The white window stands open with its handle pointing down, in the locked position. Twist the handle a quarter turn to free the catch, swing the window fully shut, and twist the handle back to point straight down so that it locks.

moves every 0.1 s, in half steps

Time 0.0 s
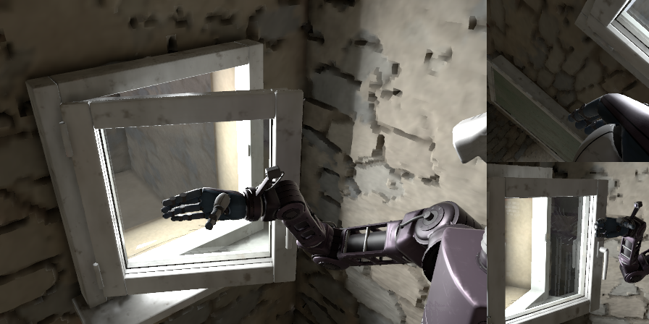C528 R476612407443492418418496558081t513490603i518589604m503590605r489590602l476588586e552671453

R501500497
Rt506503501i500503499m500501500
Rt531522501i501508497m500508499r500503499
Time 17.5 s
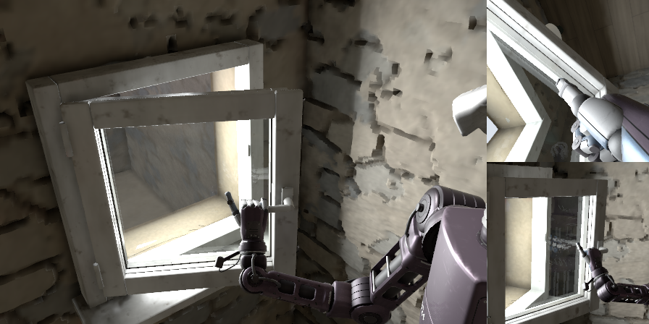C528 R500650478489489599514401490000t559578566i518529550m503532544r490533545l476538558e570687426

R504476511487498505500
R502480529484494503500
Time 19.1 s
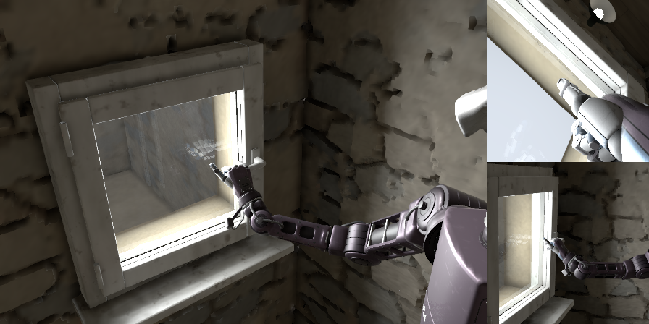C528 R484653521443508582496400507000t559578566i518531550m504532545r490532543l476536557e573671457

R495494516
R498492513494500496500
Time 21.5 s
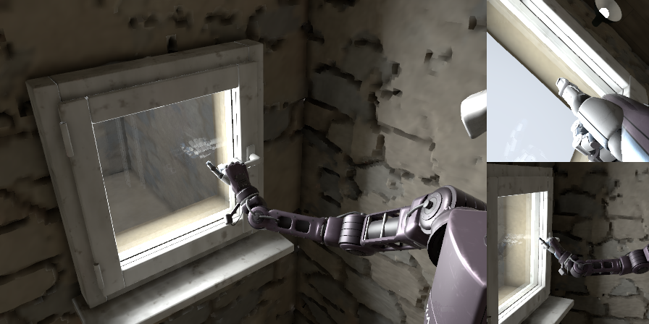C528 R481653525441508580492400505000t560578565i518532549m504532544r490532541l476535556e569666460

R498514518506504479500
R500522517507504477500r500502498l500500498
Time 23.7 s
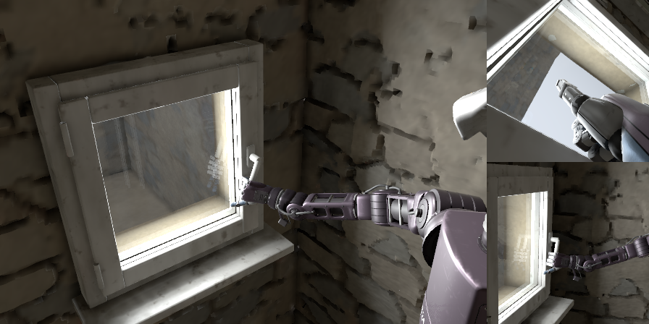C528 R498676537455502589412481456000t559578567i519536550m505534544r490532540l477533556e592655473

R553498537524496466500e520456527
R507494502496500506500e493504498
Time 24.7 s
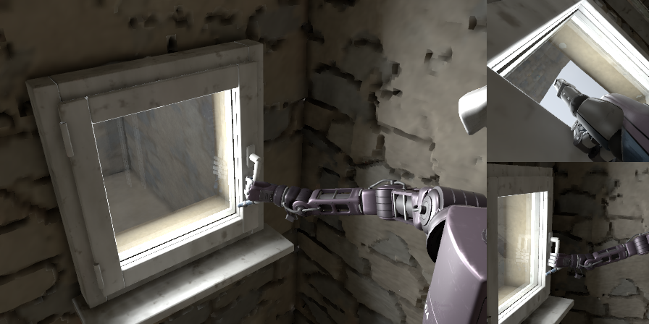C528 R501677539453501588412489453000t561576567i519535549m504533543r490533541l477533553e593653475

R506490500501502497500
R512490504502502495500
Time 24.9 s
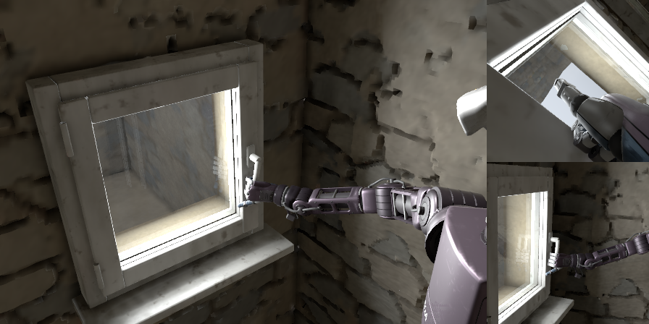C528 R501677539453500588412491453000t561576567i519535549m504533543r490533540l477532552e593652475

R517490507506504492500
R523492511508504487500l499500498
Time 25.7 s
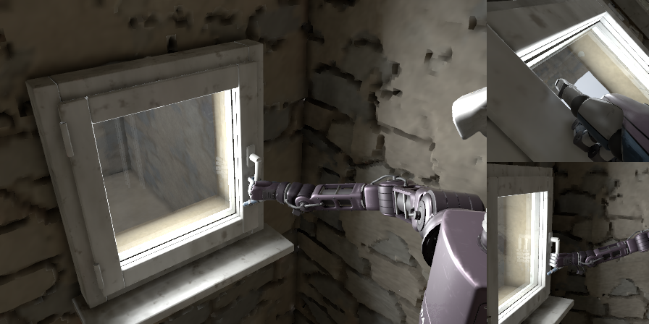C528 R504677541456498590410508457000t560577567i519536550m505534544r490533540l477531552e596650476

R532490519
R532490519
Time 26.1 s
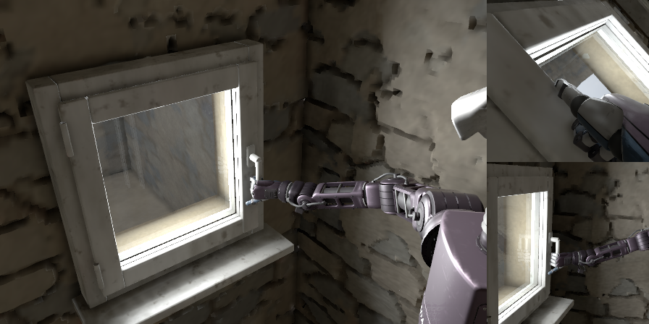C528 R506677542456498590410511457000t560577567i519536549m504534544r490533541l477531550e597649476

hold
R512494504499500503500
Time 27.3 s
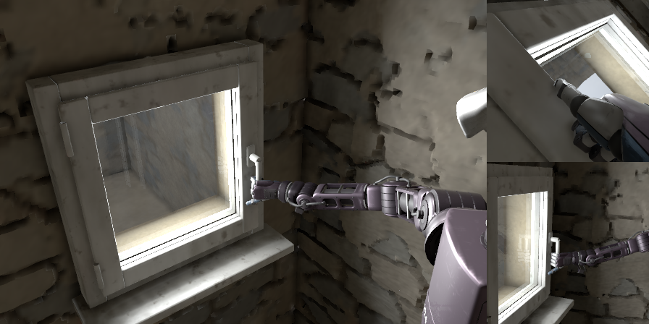C528 R506677542457498590410511458000t561576567i519535549m504533543r490532541l477531550e596650476

R506500500486492520500i500519534m500518542r500514539l497519522
R503498501i500532535m500537544r499531541l497524522
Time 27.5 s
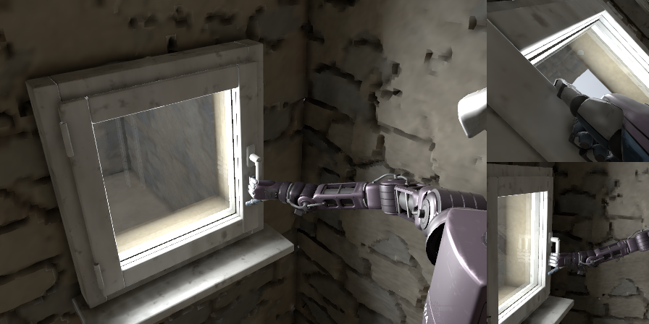C528 R506677542455499590410503456000t560576567i518538567m504535566r491532562l476538563e595649476

R502496495t495503500i501530521m500535527r498532527l497522514
R499496490t496502500i501523509m500533517r499519509l498515506
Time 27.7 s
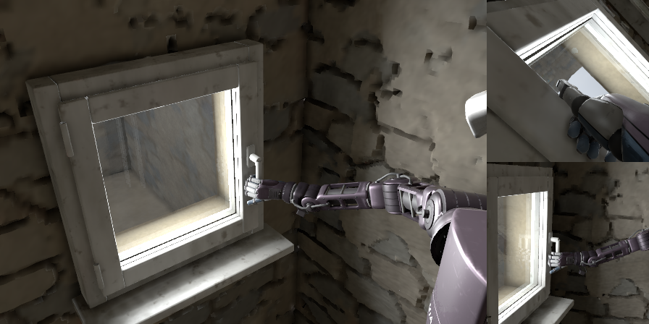C528 R508676541454498589411500454000t558578567i519561587m504553587r489557587l474555576e596649476

R490504491t495503500i501509502m499525508r500509502
R490506491i500502500m499519504l500500499
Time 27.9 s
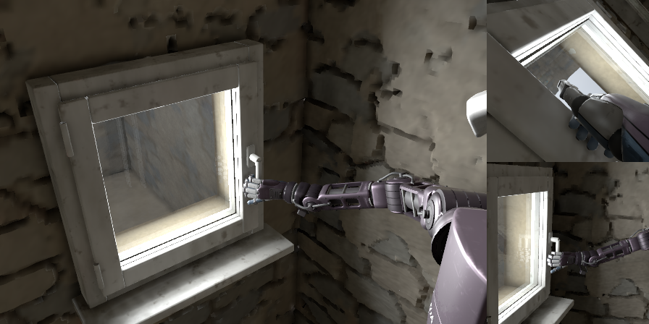C528 R508676540453499588412500453000t556579567i519569588m504567591r489563588l473561578e598649476

R492504484t496503500i500499500m499516504l500497499
R491504474t496502500l500496499
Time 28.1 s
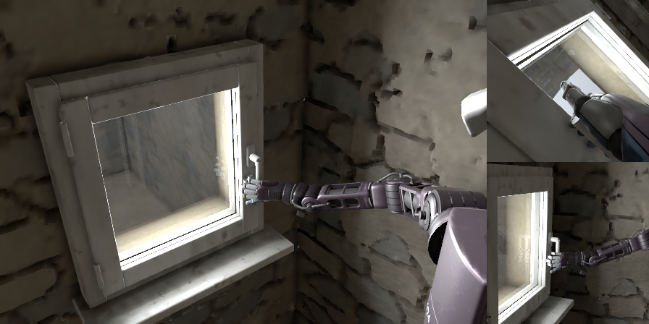C528 R507676539453499588412500453000t554581567i519569588m504575593r489565589l473560577e599649476

R498506458t498501500i500499500
R512508441t501499500m500502501
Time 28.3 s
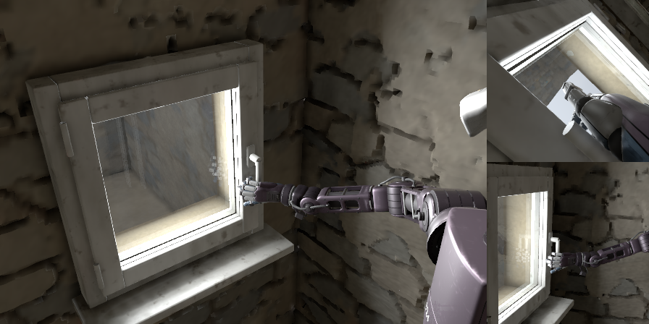C528 R506676536454499589411500454000t551582567i519568588m503582595r489565589l473558577e600652474

R531504424m501492499e560578439
R546500412500500500500m501489499e562598415
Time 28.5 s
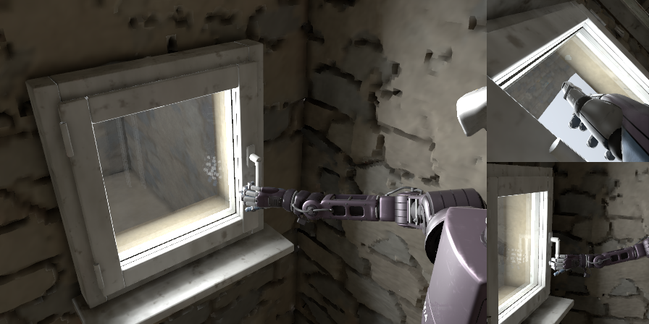C528 R508677529454500589411500454000t553581567i519568588m504580595r489565589l473557576e606659469

R553498408t501499500e555604395
R554498410m500496499e544592388
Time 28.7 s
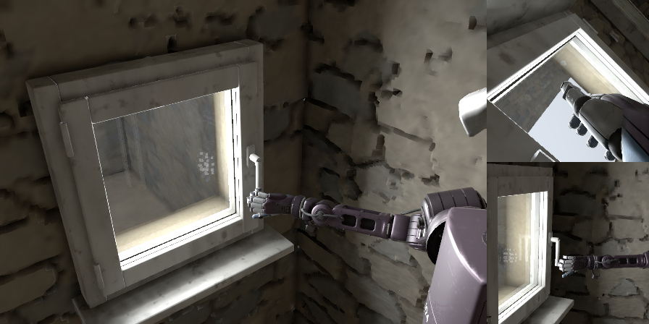C528 R513677520454500589411500454000t553581567i519568588m504572594r489565589l473557576e611670459

R547498421e534566402
R538500432e528542423
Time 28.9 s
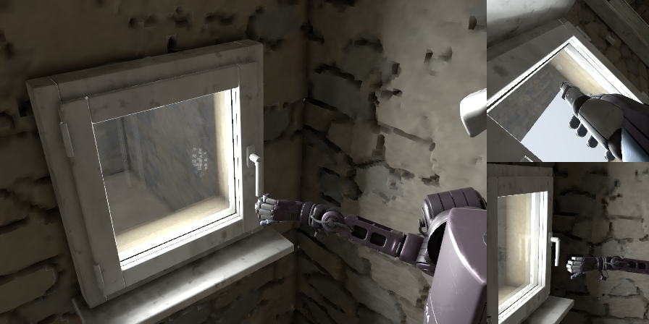C528 R519677512454500589411500454000t554580567i519568588m504571593r489565589l473557576e615678448

R523498456e520520453
R509500478e510508480
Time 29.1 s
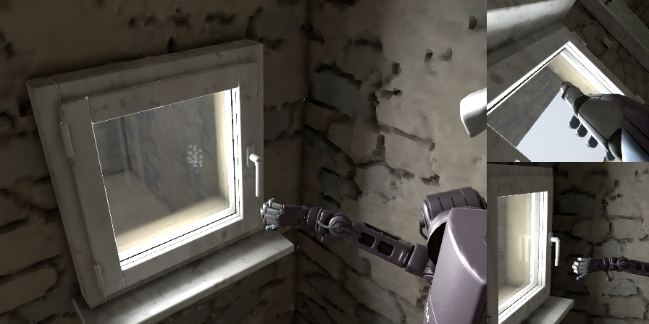C528 R521677507454500589411500454000t554580567i519568588m504571593r489565589l473557576e617680442

R500500494e504500499
Re501498504
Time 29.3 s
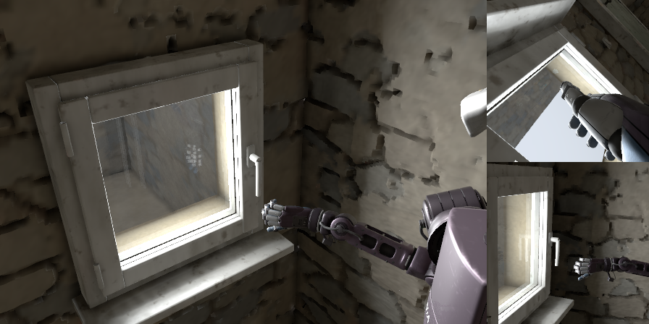C528 R522677507454500589411500454000t554580567i519568588m504571593r489565589l473557576e617681442

hold
hold
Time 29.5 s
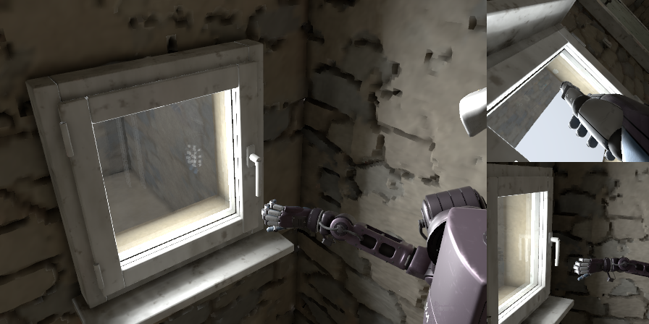C528 R522677507454500589411500454000t554580567i519568588m504571593r489565589l473557576e617680442

hold
hold
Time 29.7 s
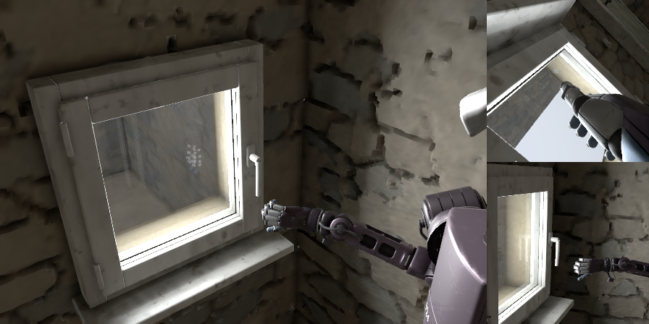C528 R522677507454499589411500454000t554580567i519568588m504571593r489565589l473557576e617680442

hold
hold
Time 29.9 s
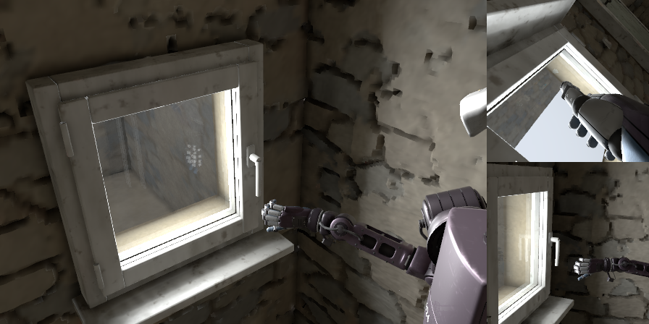C528 R522677507454499589411500454000t554580567i519568588m504571593r489565589l473557576e617680442

hold
hold
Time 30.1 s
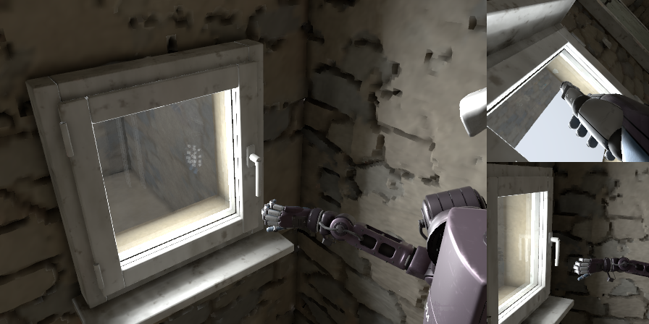C528 R522677507454499589411500454000t554580567i519568588m504571593r489565589l473557576e617680442

done
